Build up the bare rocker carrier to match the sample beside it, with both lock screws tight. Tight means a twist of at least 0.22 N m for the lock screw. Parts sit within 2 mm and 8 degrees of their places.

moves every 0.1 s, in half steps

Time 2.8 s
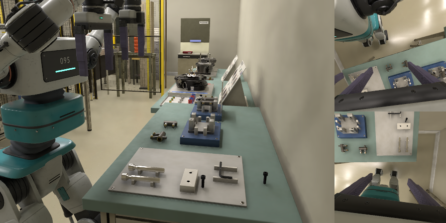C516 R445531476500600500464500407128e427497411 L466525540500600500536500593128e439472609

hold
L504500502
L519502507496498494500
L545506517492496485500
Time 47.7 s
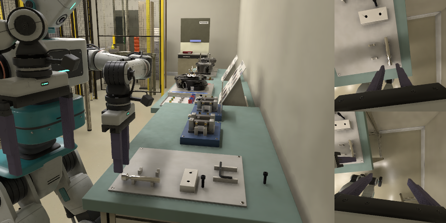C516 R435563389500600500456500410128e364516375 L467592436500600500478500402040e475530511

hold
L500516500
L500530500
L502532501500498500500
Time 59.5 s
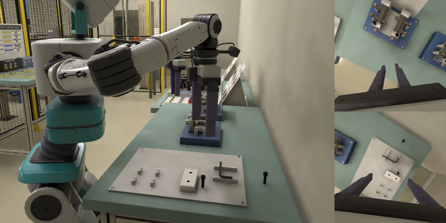C516 R523565440500600500514500401128e473517388 L510576600500600500539500408034e447527636

R500554467500524500460
R499570460500532500460
R500576458500532500460
R500572462500528500460
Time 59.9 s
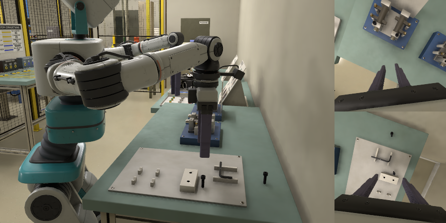C516 R523577433500600500495500400088e467523384 L510576600500600500539500408034e447527636

R499558475500520500460
R500538487500510500469
R500518496
hold
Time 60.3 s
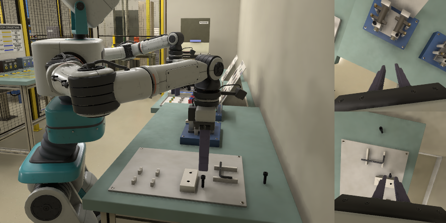C516 R524588428499600500483500401028e465525382 L510576600500600500539500408034e447527636

R500500500
hold
R500502500
R500512500498502499500
R500522500
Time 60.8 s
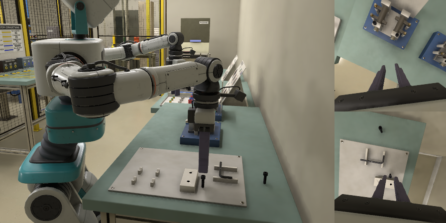C516 R523589428500600500482500402028e465525382 L510576600500600500539500408034e447527636

R500526500
R500524500
R500522500
R500518500
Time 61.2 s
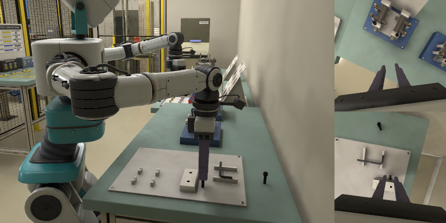C516 R523595428500600500482500402028e465527382 L510576600500600500539500408034e447527636

R500510500
hold
R500500500
hold
R500500500501500498472
hold
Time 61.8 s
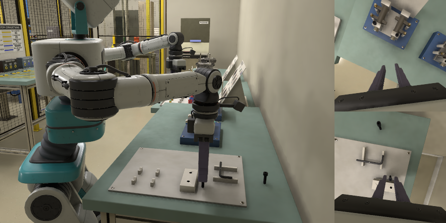C516 R523596428500600500482500402028e465527382 L510576600500600500539500408034e447527636

R500500500500500500500
hold
hold
hold
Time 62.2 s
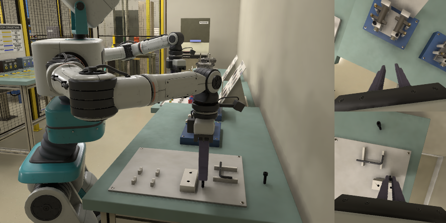C516 R523596428500600500482500402012e465527382 L510576600500600500539500408034e447527636

R500480500
R500460500
R500450500
R500448504499498502500e506480505
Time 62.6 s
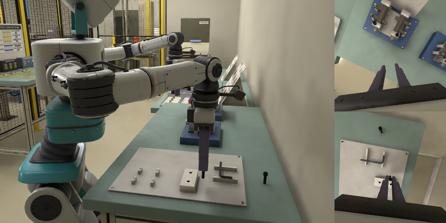C516 R524587429501600500482500402012e465526382 L510576600500600500539500408034e447527636

R501442521500492500500
R500442542500486500500
R499446571499476502500
R501450596499468502500
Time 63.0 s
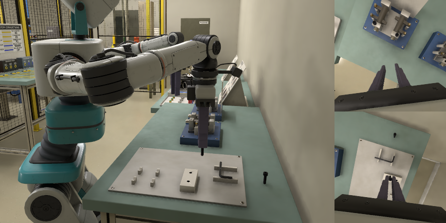C516 R524575440500600499497499400012e471521386 L510576599500600500539500408034e447527636

R500458611500462500500
R500466615500460500500
R499474617500460500500
R498480619502458501500e562476579
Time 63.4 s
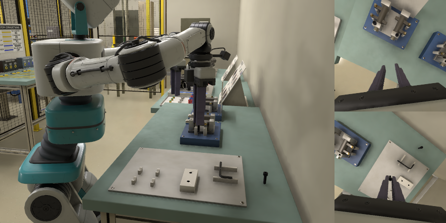C516 R523568463500600499523498403012e486515400 L510576600500600500539500408034e447527636

R500484620502458501500e557476585
R500488620502460501500e551480591
R500494620501460498500e545486595
R500498620501458498500e539492599
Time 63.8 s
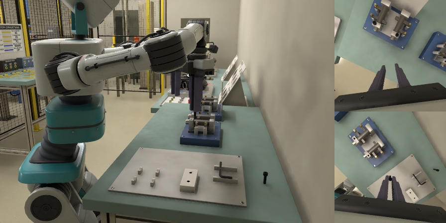C516 R523565493500600498556499417012e498510421 L510576600500600500539500408034e447527636

R500504620502458501500e532494604
R501510618502460501500
R500520602501464498500
R500528582501472498500
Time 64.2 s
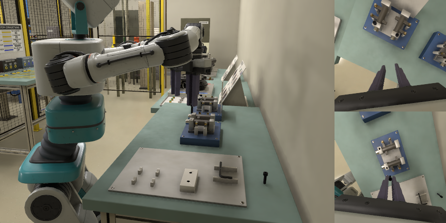C516 R523569517500600498578499437012e503510444 L510577600500600500539500408034e447527636

R501532554503482499500
R502530528503490499500
R503518508
hold
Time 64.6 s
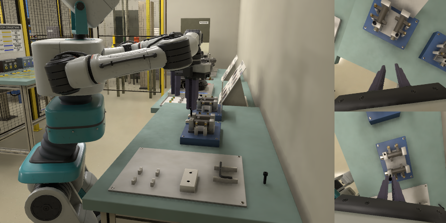C516 R523573523500600499582500443012e504513451 L510576599500600500539500408034e447527636

hold
R500500500
hold
R500504500
R501508498
R501510498
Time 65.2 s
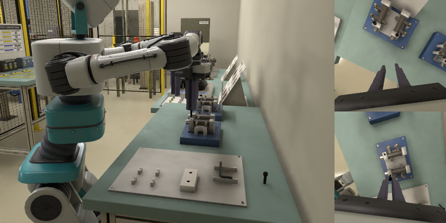C516 R523574523500600499582500442012e504514451 L510576600500600500539500408034e447527636

R500510500
R500510500
R500510500
R502510501
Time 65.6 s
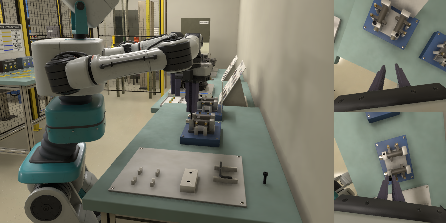C516 R523577523500600499582500442012e505515451 L510576600500600500539500408034e447527636

R500510500
R500510500
R500510500
R500510500
